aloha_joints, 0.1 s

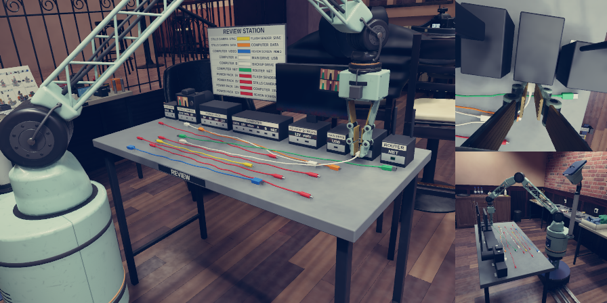R joints 31 46 85 0 49 -31, 781 -453 46, -1 1 -100, -1 -100 -1, 16. Torso joints 17. Base. Camera -250 -875 466, 67 65 -36, 67 -74 -8
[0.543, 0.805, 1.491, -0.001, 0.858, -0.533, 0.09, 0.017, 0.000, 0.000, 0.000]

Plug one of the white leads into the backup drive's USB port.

[0.538, 0.811, 1.477, 0.004, 0.855, -0.533, 0.00, 0.017, 0.000, 0.000, 0.000]
